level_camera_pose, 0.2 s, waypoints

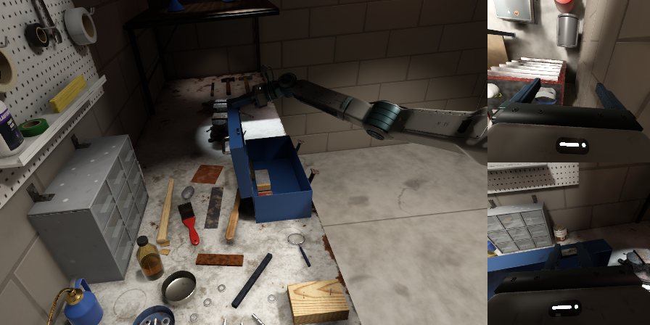R -66 447 1095, -96 28 7, 7 -2 100, 30. L 153 313 -513, 0 100 0, 7 0 -100, 110. Camera 787, -4 55 83, 100 8 0
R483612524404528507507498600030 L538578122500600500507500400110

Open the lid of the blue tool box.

R478613524406533508508497600000
